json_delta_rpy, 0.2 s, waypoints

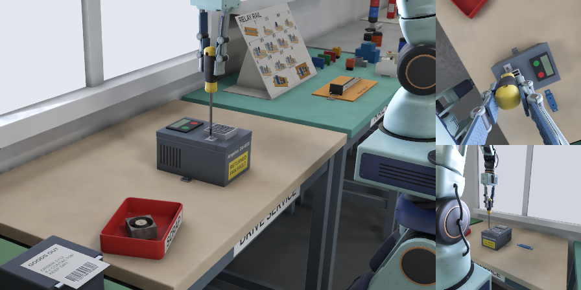R 434 201 279, 0 4 -100, 99 -14 0, 31. Base. Camera -253 1296 593, 48 -80 -36, -85 -53 3

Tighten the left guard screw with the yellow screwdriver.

{"arm": {"rotation": {"roll": 0.0, "pitch": 0.0, "yaw": 29.5}, "grip": 0.16}, "base": {"forward": 0.7, "left": 0.3, "turn_left": 0.0}}
